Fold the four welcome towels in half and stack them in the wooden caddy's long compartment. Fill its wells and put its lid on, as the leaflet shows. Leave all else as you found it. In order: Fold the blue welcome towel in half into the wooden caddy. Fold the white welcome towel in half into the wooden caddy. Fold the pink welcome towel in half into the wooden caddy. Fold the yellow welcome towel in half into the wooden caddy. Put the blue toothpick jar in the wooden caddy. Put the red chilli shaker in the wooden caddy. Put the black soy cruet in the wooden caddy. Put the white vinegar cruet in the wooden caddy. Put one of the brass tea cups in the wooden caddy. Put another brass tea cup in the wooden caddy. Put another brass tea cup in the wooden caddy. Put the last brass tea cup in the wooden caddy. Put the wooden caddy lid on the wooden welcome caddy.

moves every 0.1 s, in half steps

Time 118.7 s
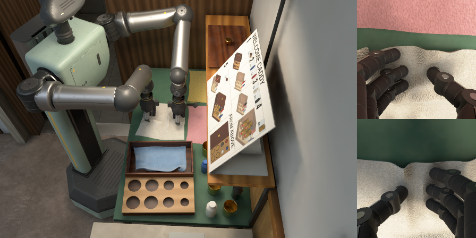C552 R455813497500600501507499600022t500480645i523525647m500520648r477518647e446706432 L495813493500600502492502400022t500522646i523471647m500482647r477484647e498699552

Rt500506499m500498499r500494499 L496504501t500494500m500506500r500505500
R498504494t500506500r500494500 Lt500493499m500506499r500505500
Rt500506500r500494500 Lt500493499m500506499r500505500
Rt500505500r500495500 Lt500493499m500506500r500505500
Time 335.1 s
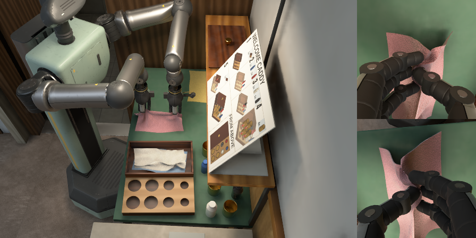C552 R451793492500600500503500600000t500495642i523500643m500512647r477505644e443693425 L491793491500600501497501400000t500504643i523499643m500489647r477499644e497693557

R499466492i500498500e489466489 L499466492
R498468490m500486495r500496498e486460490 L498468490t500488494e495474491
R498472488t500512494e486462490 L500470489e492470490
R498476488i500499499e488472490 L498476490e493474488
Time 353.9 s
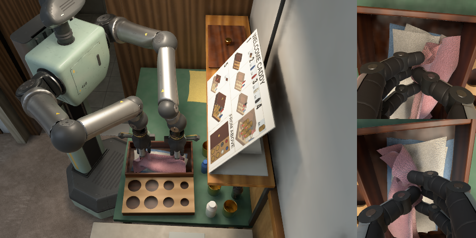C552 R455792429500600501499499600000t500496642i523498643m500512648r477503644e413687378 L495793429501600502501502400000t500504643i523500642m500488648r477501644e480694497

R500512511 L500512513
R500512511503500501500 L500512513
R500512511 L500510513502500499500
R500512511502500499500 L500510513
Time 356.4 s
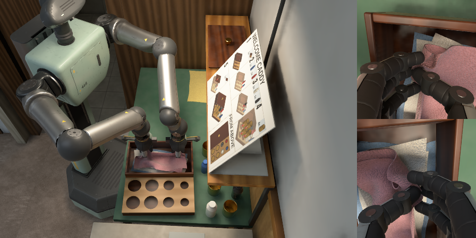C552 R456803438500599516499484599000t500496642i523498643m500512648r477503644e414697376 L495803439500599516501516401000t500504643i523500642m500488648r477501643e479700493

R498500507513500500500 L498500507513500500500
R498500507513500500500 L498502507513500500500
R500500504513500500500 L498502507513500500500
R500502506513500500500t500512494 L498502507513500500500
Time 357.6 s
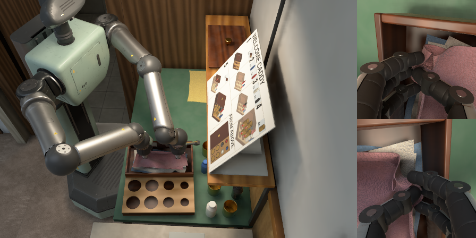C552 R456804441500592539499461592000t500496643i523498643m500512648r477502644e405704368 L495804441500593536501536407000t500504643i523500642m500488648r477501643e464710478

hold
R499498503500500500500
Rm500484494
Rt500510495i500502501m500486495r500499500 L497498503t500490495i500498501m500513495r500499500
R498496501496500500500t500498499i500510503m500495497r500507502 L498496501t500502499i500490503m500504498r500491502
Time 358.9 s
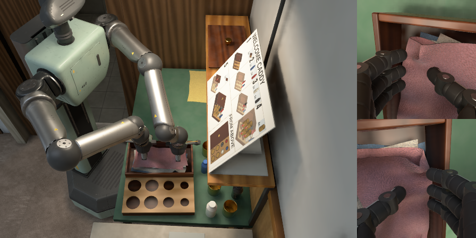C552 R456801439499595530499470595026t500477645i523521647m500521646r477521646e407700370 L496801438500595531501531405027t500523645i523479647m500479647r477479647e465707479

R500488500493500498500 L499488503492500501500
R499488503492500501500 L500486504494500500500e517476517
R499490503494500500500e511484511 L497488503496500500500
R499494503 L497494503
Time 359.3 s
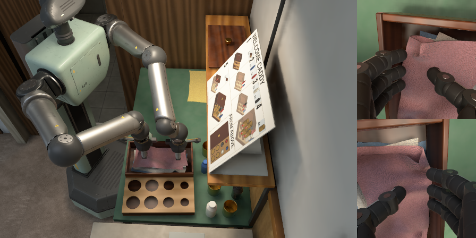C552 R456799439500597526499474597026t500477645i523521647m500521646r477521646e409697372 L496799438500596527501527404027t500523645i523479647m500479647r477479647e469702483

hold
hold
hold
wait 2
L498498505
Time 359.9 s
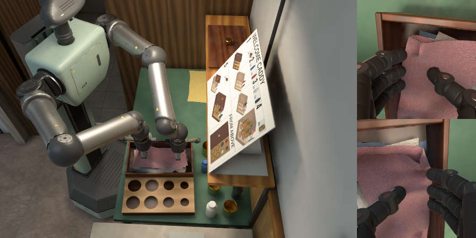C552 R456799438500597526499474597026t500477645i523521647m500521646r477521646e408697372 L495799438500596527501527404027t500523645i523479647m500479647r477479647e470702483

L498498505
hold
hold
R499494503498500501500 L498494505496500500500
R498490501494500500500 L500490504494500500500
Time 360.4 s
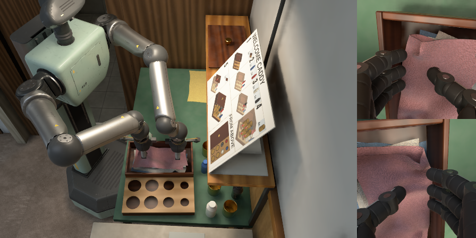C552 R456799438500597525500475597026t500477645i523521647m500521646r477521646e409697372 L495799438500597526501526403027t500523645i523479647m500479647r477479647e471701484

R499484503491500499500 L500484504491498499500
R501480502489500500500 L499480503487500500500
R500476500485500501500 L499474503485500501500
R498472501484500502500 L499472503483500500500
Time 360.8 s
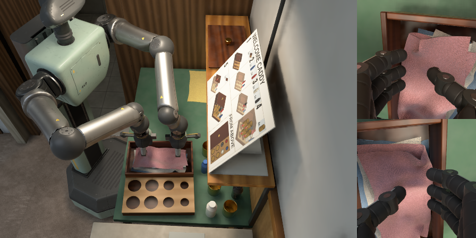C552 R456794438500599516499484599026t500477645i523521647m500521646r477521646e411692375 L495794438500599517501517401027t500523645i523479647m500479647r477479647e477697492

R498472501485500501500 L499470503483500500500
R497472499487500500500 L498470501483500500500
R497472499487500500500 L499470498487500500500
R498472501487500500500 L500472500489500500500
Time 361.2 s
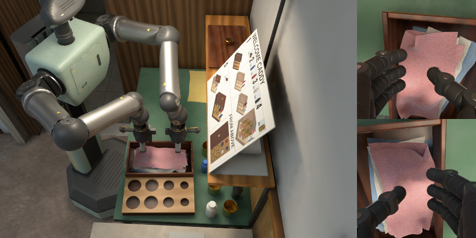C552 R456788437500600506499494600026t500477645i523521647m500521646r477521646e413686379 L495788437500600506501506400027t500523645i523479647m500479647r477479647e483692501

R498474501489500500500 L498474501489500500500
R498478501492500501500 L498476501492500501500
R498484501494500500500 L498482501494500500500
R499488503496500500500 L498488501
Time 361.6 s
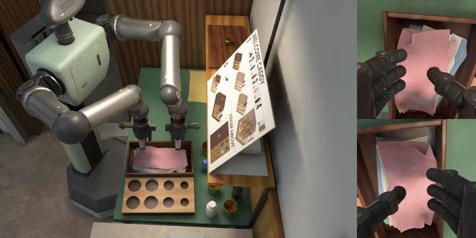C552 R456784436500600501499499600026t500477645i523521647m500521646r477521646e415682382 L495784437500600500501500400027t500523645i523479647m500479647r477479647e485689507

L498494501498500501500
hold
hold
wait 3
L500500500
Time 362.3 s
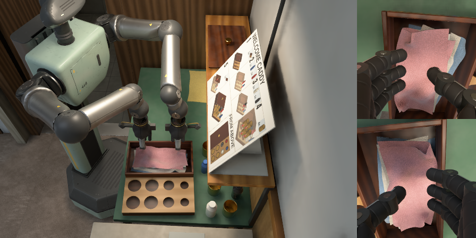C552 R456784436500600500499500600026t500477645i523521647m500521646r477521646e415682383 L495784437500600500501500400027t500523645i523479647m500479647r477479647e485689507

hold
hold
hold
R498498511502500499500t500496500i500504500m500504500r500504500 L496494501
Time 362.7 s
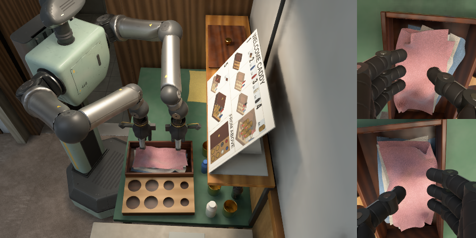C552 R456784437500600500499500600027t500477645i523521647m500521646r477521646e415682383 L496784437500600500501500400027t500523645i523479647m500479647r477479647e485689507

R498498522504502499500t500493500i500507500m500507500r500507500 L498490501
R496500536507504497500t500490500i500510500m500510500r500510500 L499486498
R497502548512506498500t500488500i500512500m500512500r500512500e508508504 L499484496
R498502558514506497500t500487500i500512500m500512500r500512500 L499480496
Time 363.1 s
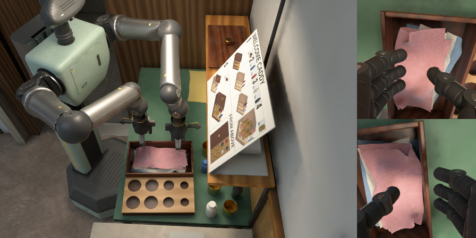C552 R456784445501600507503493600047t500467645i523532647m500532647r477532646e416683383 L495781436500600500501500400027t500523645i523479647m500479647r477479647e485688506

R500500562516508496500t500487500i500512500m500512500r500513500 L500478496
R503502565516508496500t500487500i500512500m500512500r500512500 L500480496
R505504564516508496500t500487500i500512500m500512500r500512500 L499482496
R508504561516508496500t500487500i500513500m500513500r500512500 L499486496
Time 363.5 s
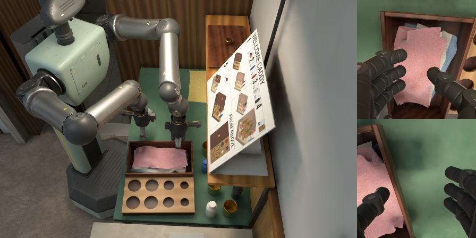C552 R457785459505598519508481598075t500453645i523546647m500546647r477546647e420687385 L496777434500600500501500400027t500523645i523479647m500479647r477479647e483686505

R512502562518508496500t500488500i500511500m500511500r500511500 L499488496
R519502561518508496500i500508500m500508500r500508500e517526506 L499488496
R520504559518510496500e516524509 L499490496e490488491
R523506560518510496500e517528511 L499492496e488486492
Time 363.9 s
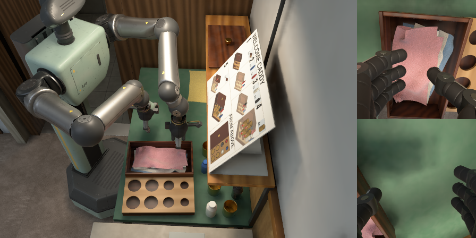C552 R461786472509595531514468594093t500444645i523555647m500555647r477555647e424692387 L496775433500600500501500400027t500523645i523479647m500479647r477479647e482684504

R524506559518510496500e519532510 L499492496e488490492
R526506558518508496500 L499490496
R530506557518508496500 L499492496
R531508555518510496500 L497494499
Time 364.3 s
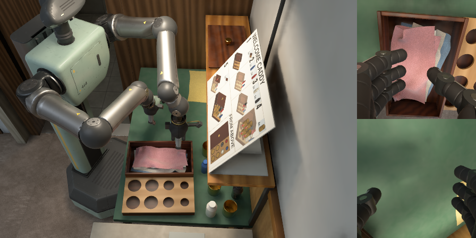C552 R467788485514590542520456588094t500443645i523555647m500555647r477555647e428699390 L496774432500600500501500400027t500523645i523479647m500479647r477479647e480682503

R531508555518510496500 L497494499
R532508556518510496500 L497492499
R533508554518508496500e516534520 L499494498
R536508555518508496500 L499494496
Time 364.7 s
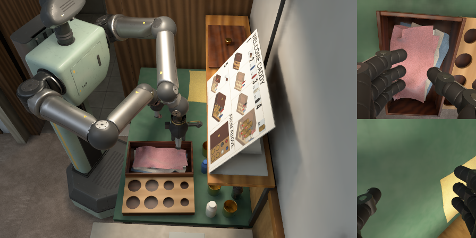C552 R475790497520583552524445580094t500443645i523555647m500555647r477555647e432707393 L496773431500600500501500400027t500523645i523479647m500479647r477479647e479682502

R537508552518510496500
R537506552518510496500 L497494499
R536508551518510496500 L497496499
R536508551518510496500 L497496499
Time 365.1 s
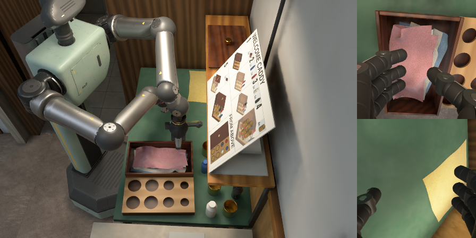C552 R483792509526575561528434570094t500443645i523555647m500555647r477555647e435717398 L496772430500600500501500400027t500523645i523479647m500479647r477479647e478682501

R535508549517508494500e512536525 L497496499
R537506548515508494500
R540506545512506493500 L498498501
R544506543511506494500 L498498501
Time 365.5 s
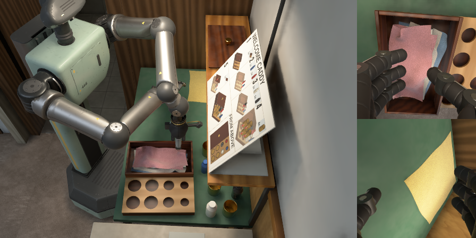C552 R492793519532567567529426561094t500443645i523555647m500555647r477555647e438724404 L496772430500600500501500400027t500523645i523479647m500479647r477479647e478681501

R547504544511506494500
R548504542509506495500 L497496499
R551506539509506495500e512522543
R550506537511506494500e508524540 L498498501
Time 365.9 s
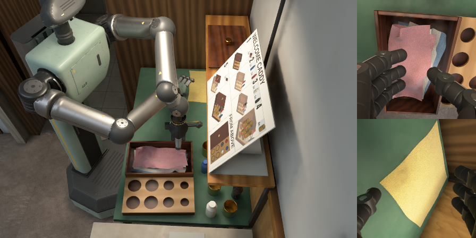C552 R504795529537561570529421554094t500443645i523555647m500555647r477555647e440730413 L496771429500600500501500400027t500523645i523479647m500479647r477479647e478681500

R548508537511506494500e507526542
R548510537511506494500e506528545
R546510536508506493500e508526550 L497498499
R539514535505506496500 L497498499
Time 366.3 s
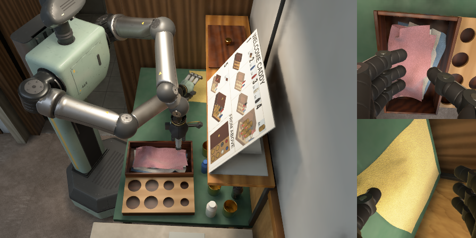C552 R515797537542555572528416547094t500443645i523555647m500555647r477555647e442735424 L496772429500600500501500400027t500523645i523479647m500479647r477479647e478681500

R530514529503506497500
R523514521503506497500
R516512513
R507506506
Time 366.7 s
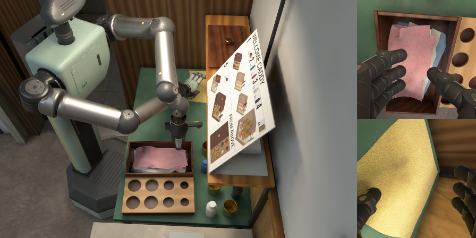C552 R520800542545553572528415545094t500443645i523555647m500555647r477555647e442739431 L496771429500600500501500400027t500523645i523479647m500479647r477479647e478681500

hold
hold
hold
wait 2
R497498497 L497498499
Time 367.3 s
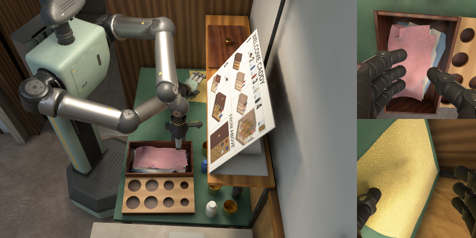C552 R520800542545553572528415545094t500443645i523555647m500555647r477555647e442739432 L496771429500600500501500400027t500523645i523479647m500479647r477479647e478681500

hold
L496498500
hold
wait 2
R498500501
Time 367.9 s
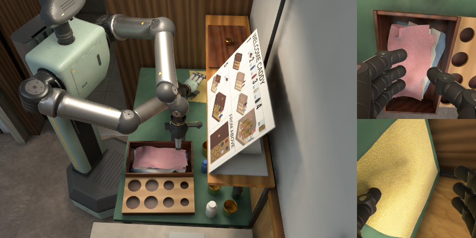C552 R520800541545553572528415545094t500443645i523555647m500555647r477555647e442739432 L496771429500600500501500400027t500523645i523479647m500479647r477479647e478681500

R498502501
R498502501
R497502499
R497504499
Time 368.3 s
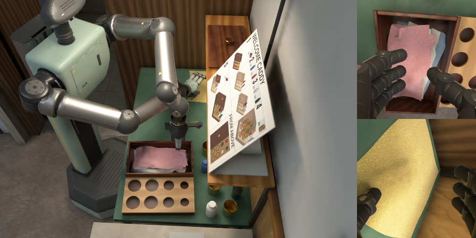C552 R520801541545553572528415545094t500443645i523555647m500555647r477555647e442740432 L496771429500600500501500400027t500523645i523479647m500479647r477479647e478681500

hold
R498502501
R498502501
hold
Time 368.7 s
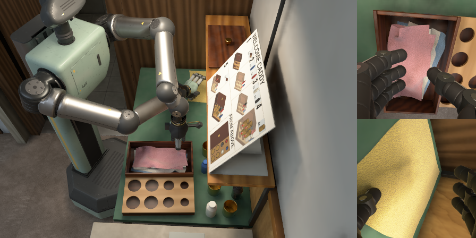C552 R520802541545553572528415545094t500443645i523555647m500555647r477555647e442740432 L496771429500600500501500400027t500523645i523479647m500479647r477479647e478681500

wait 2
R497500499
hold
R497502499
R498502501
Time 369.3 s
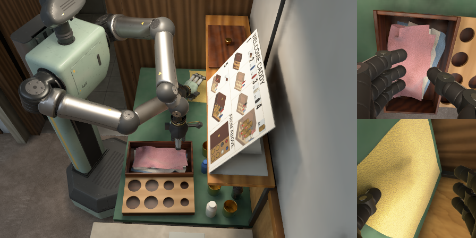C552 R520803541545553572528415545094t500444645i523555647m500555647r477555647e442741432 L496771429500600500501500400027t500523645i523479647m500479647r477479647e478681500

R498504501
hold
Rt500498500
hold
Rt500496500
Rt500496499
Rt500495499
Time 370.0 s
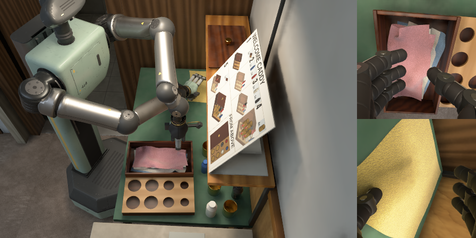C552 R520803541545553572528415545093t500445645i523555647m500555647r477555647e442741432 L496771429500600500501500400027t500523645i523479647m500479647r477479647e478681500

R498502501
hold
R496502500
R495502498500500500500t500495500
R489502493t500494500
R485502489499498503500t500493499
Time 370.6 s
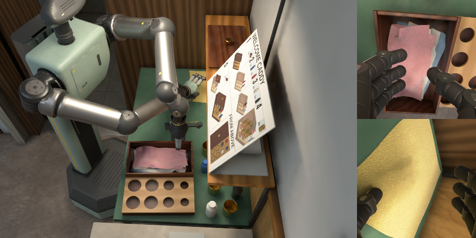C552 R519803541545553572528415545092t500445645i523555647m500555647r477555647e442741431 L496771429500600500501500400027t500523645i523479647m500479647r477479647e478681500

R482502487497498503500
R479502484494498502500t500492499
R477504483494498502500t500492499
R478504482497496503500
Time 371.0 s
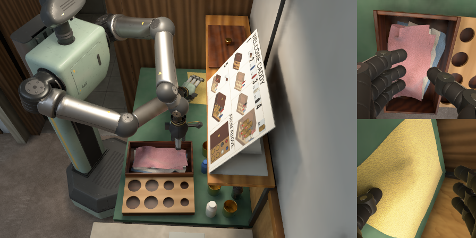C552 R516803538543556571528417548092t500445645i523555647m500555647r477555647e442740428 L496771429500600500501500400027t500523645i523479647m500479647r477479647e478681500

R478504482497496503500t500491499
R478504481495498504500t500490498
R476504481495498504500
R477504483495496504500
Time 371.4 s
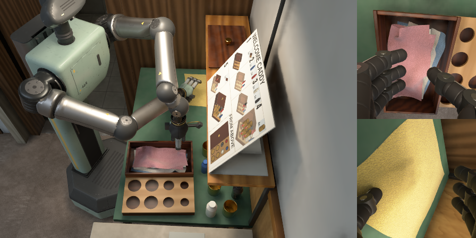C552 R512803534541558571529418550093t500445645i523555647m500555647r477555647e441739423 L496771429500600500501500400027t500523645i523479647m500479647r477479647e478681500

R477504483t500489498
R477504483494498502500
R478504482495498504500
R479504484495496504500
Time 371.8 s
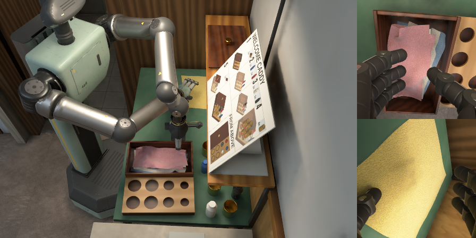C552 R508803531539560570529420552094t500444645i523555647m500555647r477555647e440738419 L496771429500600500501500400027t500523645i523479647m500479647r477479647e478681500

R482504487t500489498
R485504489
hold
hold
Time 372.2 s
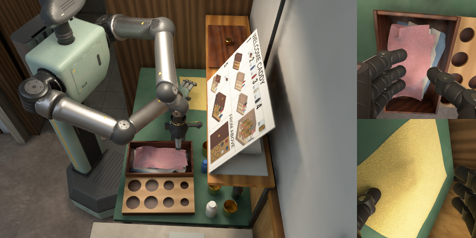C552 R506803529538561570529421554094t500443645i523555647m500555647r477555647e440737417 L496771429500600500501500400027t500523645i523479647m500479647r477479647e478681500

R495504498
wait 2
R492504496
R489504493496498501500
R486506490
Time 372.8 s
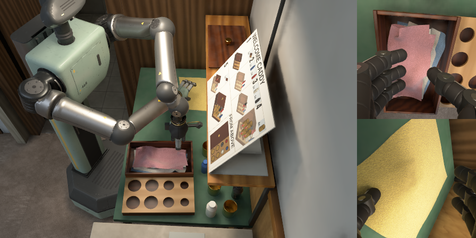C552 R505803529537562569529421555095t500443645i523555647m500555647r477555647e440737417 L496771429500600500501500400027t500523645i523479647m500479647r477479647e478681500

R482506487495498504500
R478506482495498504500
R475506479495498504500
R473506478495496504500
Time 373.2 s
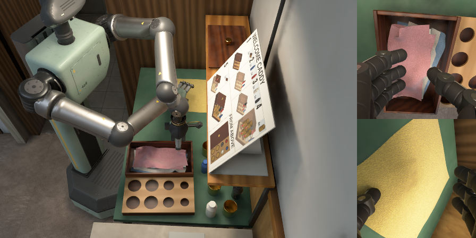C552 R501803526535564568529423557095t500443645i523555647m500555647r477555647e439736414 L496771429500600500501500400027t500523645i523479647m500479647r477479647e478681500

R473506478493496505500
R473506478493496505500
R473506480493496503500
R473506480494496502500
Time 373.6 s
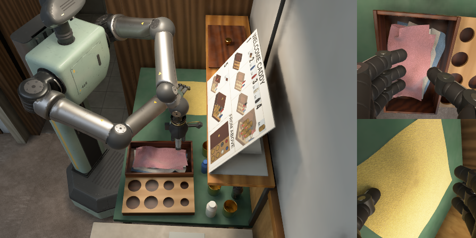C552 R497804522532567567529426561095t500443645i523555647m500555647r477555647e438734410 L496771429500600500501500400027t500523645i523479647m500479647r477479647e478681500

R473506478495496504500t500490498
R473504478493496505500
R473504478493498505500
R473504480495498504500
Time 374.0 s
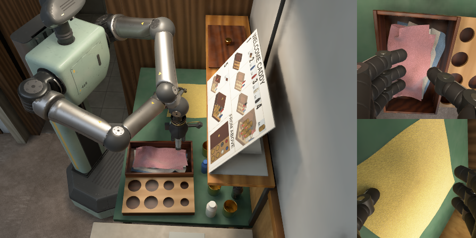C552 R492804517529570565529429564096t500442645i523555647m500555647r477555647e437732406 L496771429500600500501500400027t500523645i523479647m500479647r477479647e478681500

R473504480494496502500
R473504480494496502500
R473504480495496504500t500492499
R473504480495496504500t500493499
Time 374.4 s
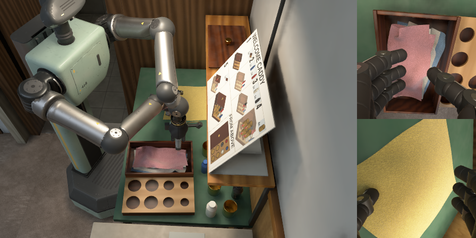C552 R487804513526573563528431567097t500440645i523555647m500555647r477555647e436730403 L496771429500600500501500400027t500523645i523479647m500479647r477479647e478681500

R473504480495496504500
R473502480494498502500t500494499
R471502481494498502500t500494499
R473502480495496504500t500495499
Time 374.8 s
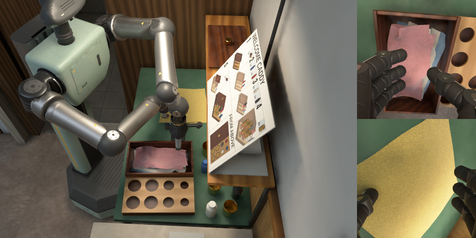C552 R482804509524575561528434570098t500440645i523555647m500555647r477555647e434729399 L496771429500600500501500400027t500523645i523479647m500479647r477479647e478681500

R473502480495496504500t500496499
R474502482494496502500t500497499
R474500482494496502500t500498500
R477500483494496502500t500499500
